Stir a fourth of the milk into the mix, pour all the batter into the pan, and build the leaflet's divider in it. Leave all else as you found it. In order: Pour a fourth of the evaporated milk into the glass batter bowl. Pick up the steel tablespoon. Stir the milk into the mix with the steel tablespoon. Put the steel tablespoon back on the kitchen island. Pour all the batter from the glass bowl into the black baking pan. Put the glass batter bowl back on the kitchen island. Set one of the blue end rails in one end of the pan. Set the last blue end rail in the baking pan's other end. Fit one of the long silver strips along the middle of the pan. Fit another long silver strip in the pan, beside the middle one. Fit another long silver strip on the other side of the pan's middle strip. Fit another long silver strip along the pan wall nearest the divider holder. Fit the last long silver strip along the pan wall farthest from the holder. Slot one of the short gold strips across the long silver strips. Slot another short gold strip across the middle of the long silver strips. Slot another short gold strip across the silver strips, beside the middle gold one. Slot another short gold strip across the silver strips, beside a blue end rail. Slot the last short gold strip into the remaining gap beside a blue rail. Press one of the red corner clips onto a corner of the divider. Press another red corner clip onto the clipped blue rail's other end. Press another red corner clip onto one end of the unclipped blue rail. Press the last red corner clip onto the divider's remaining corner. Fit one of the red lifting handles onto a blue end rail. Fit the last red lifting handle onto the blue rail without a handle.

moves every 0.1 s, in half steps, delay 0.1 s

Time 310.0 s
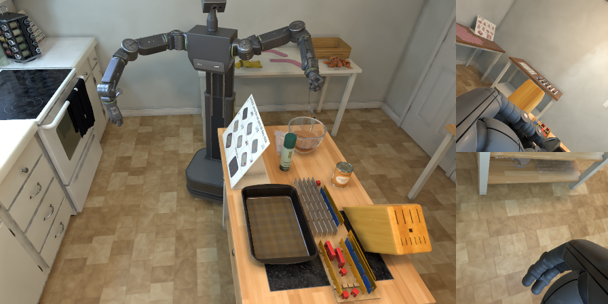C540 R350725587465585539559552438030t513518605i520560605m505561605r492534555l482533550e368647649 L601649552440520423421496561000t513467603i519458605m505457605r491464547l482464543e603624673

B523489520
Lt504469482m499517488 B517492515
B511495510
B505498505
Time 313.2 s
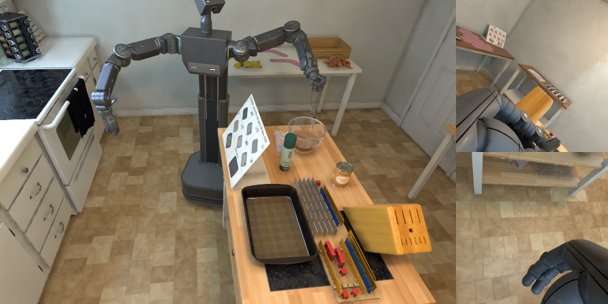C540 R350725568463585536563552442030t513518605i520560605m505561605r492534555l482533550e363647631 L604649551446520419416496555000t512467603i519459605m505457605r491464547l482464543e597624672

hold
hold
hold
hold
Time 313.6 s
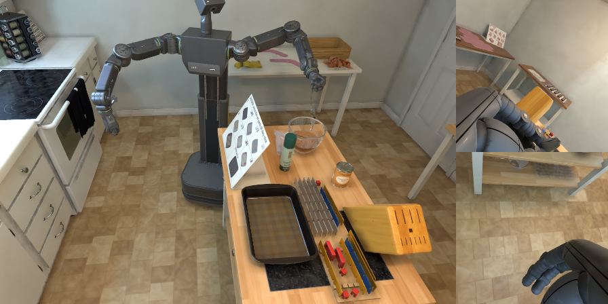C540 R350725568463585536563552442030t513518605i520560605m505561605r492534555l482533550e363647631 L604649551446520419416496555000t512467603i519459605m505457605r491464547l482464543e597624672

hold
hold
hold
hold
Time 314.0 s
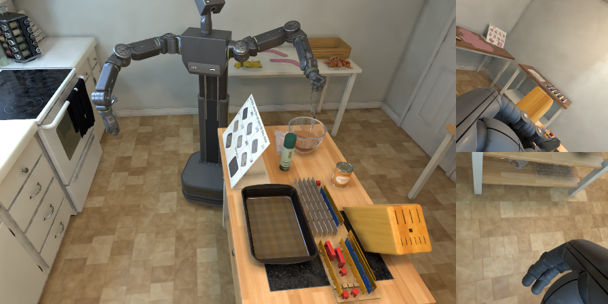C540 R350725568463585536563552442030t513518605i520560605m505561605r492534555l482533550e363647631 L604649551446520419416496555000t512467603i519459605m505457605r491464547l482464543e597624672

hold
hold
hold
hold
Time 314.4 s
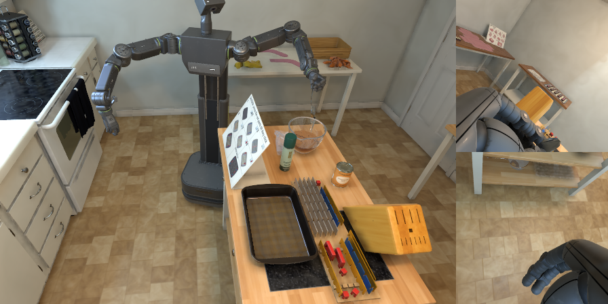C540 R350725568463585536563552442030t513518605i520560605m505561605r492534555l482533550e363647631 L604649551446520419416496555000t512467603i519459605m505457605r491464547l482464543e597624672

hold
hold
L500540507
L503582511
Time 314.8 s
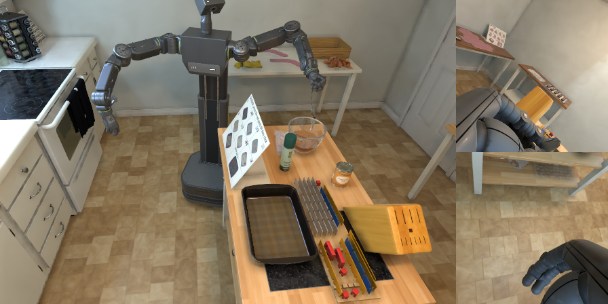C540 R350725568463585536563552442030t513518605i520560605m505561605r492534555l482533550e363647631 L604649551446520419416496555000t512467603i519459605m505457605r491464547l482464543e597624672

L503616514
L503624514
L499626513
L493624512501500498500
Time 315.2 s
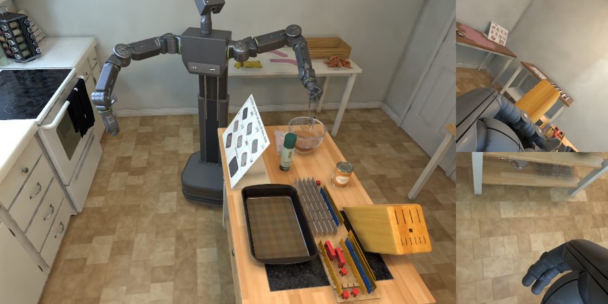C540 R350725568463585536563552442030t513518605i520560605m505561605r492534555l482533550e363647631 L604665553446520418416496555000t512467603i519459605m505457605r491464547l482464543e599629670

L486618510
L482608510
L478588510
L474568508
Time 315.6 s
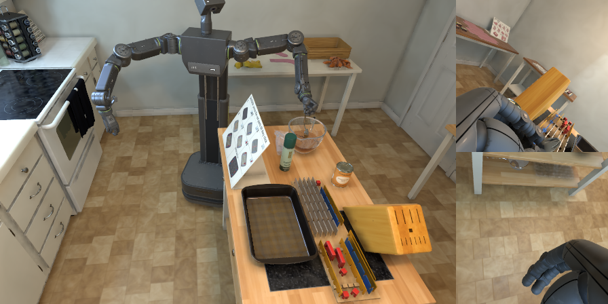C540 R350725568463585536563552442030t513518605i520560605m505561605r492534555l482533550e363647631 L603686554446520419417496555000t512467603i519459605m505457605r491464547l482464543e601635662

L478540494
L483520478
L497506463
L510500457
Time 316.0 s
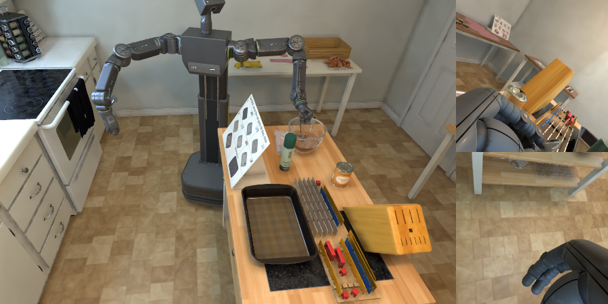C540 R350725568463585536563552442030t513518605i520560605m505561605r492534555l482533550e363647631 L599696553446520419416496555000t512467603i519459605m505457604r491464547l482464543e601639657

L527498460
L541498471t505468481i493523484
L551498489
L556498509m499514490
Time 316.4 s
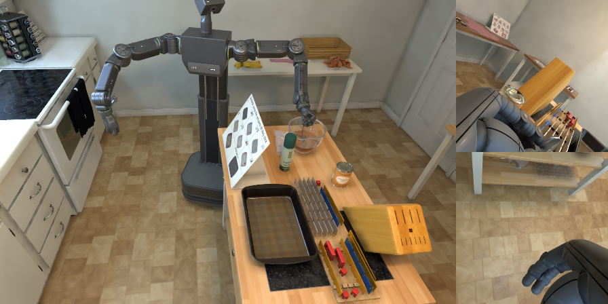C540 R350725568463585536563552442030t513518605i520560605m505561605r492534555l482533550e363647631 L603696546445521419417496555000t513467604i519459605m505459603r491464547l482464543e601642652

L550496529
L541496544
L525498555
L509498562t502466480m499512492
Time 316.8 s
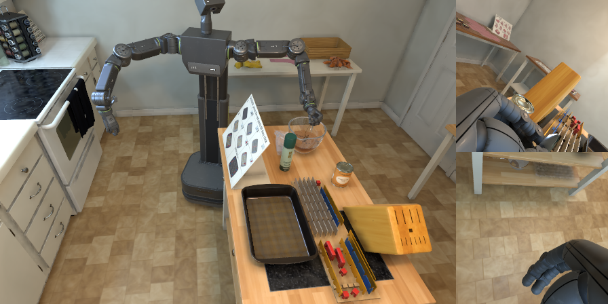C540 R350725568463585536563552442030t513518605i520560605m505561605r492534555l482533550e363647631 L612696549446520419417496555000t514468604i520458605m505460603r491464547l482464543e601641653

L489498559
L474498554
L458500542
L446500530
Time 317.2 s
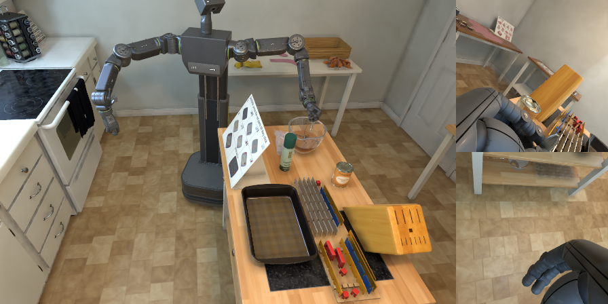C540 R350725568463585536563552442030t513518605i520560605m505561605r492534555l482533550e363647631 L611696559446520418416496554000t514468604i520459604m505459604r491464547l482464543e601637659

L442498511
L440498494i493521486m499515490
L448498475
L456498461
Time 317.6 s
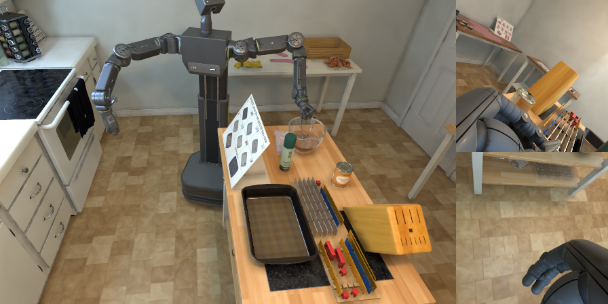C540 R350725568463585536563552442030t513518605i520560605m505561605r492534555l482533550e363647631 L602696561446521418416496554000t512468604i519460604m505458604r491464547l482464543e601635661

L472498450
L490498444
L509498444
L526498450
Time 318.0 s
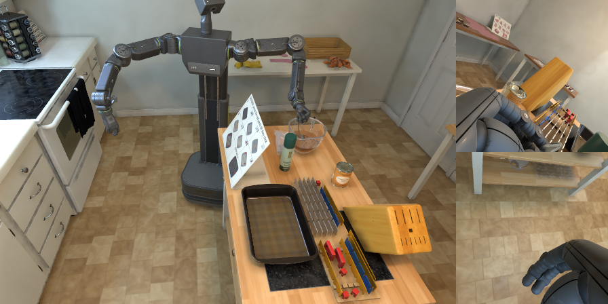C540 R350725568463585536563552442030t513518605i520560605m505561605r492534555l482533550e363647631 L597696553446521419416496555000t511468604i519461604m504458604r491464547l482464543e601638656

L541498464
L551498478t506465479m499513491
L557496495
L556498511m499511493
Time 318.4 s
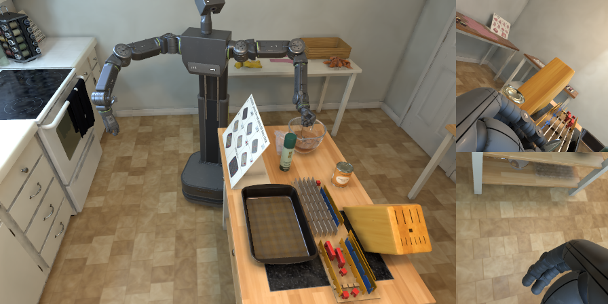C540 R350725568463585536563552442030t513518605i520560605m505561605r492534555l482533550e363647631 L603696546445521419417496555000t512469604i519460604m504460603r491464547l482464543e601641652

L552498530498498499500
L541498544e501492522
L525498555e501488533
L510498560
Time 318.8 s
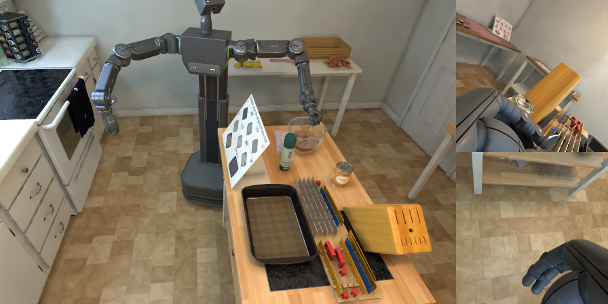C540 R350725568463585536563552442030t513518605i520560605m505561605r492534555l482533550e363647631 L612696549446520418416496555000t514469604i520459604m505461603r491464547l482464543e601641653

L489498559
L474498554
L458498542
L446498530
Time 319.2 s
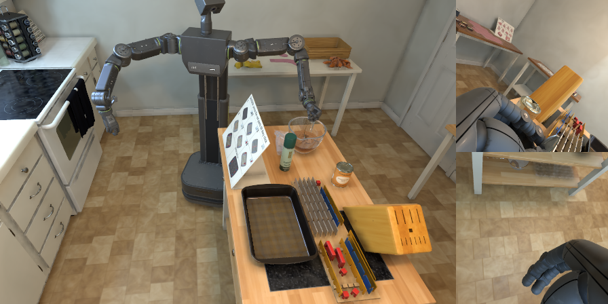C540 R350725568463585536563552442030t513518605i520560605m505561605r492534555l482533550e363647631 L611696559446520418416497554000t514469604i520460604m505460603r491464547l482464543e601638659

L442498511
L440498494
L448498475
L457498464
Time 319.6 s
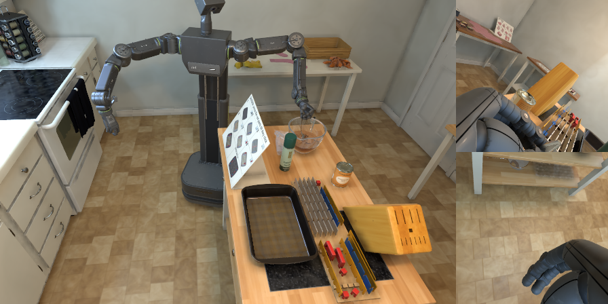C540 R350725568463585536563552442030t513518605i520560605m505561605r492534555l482533550e363647631 L602696561447520418416497554000t512468604i519461604m506458604r491464547l482464543e601636662

L471500470t506464478i494519487m498514491
hold
hold
hold
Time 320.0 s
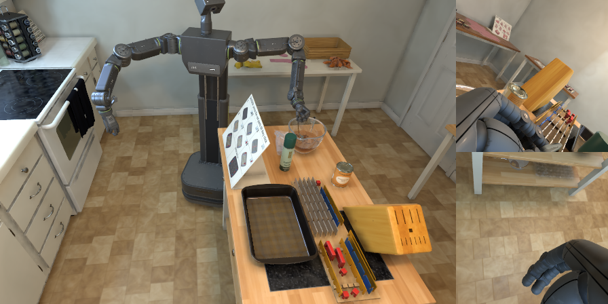C540 R350725568463585536563552442030t513518605i520560605m505561605r492534555l482533550e363647631 L596696556446520418416497554000t511468604i519461603m505458604r491464547l482464543e601638659

hold
hold
L499498502
hold
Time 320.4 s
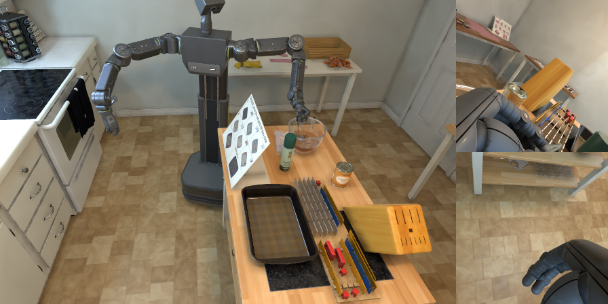C540 R350725568463585536563552442030t513518605i520560605m505561605r492534555l482533550e363647631 L596696556446520418416497554000t511468604i519461603m505458604r491464547l482464543e601638659

L500498500
hold
hold
hold
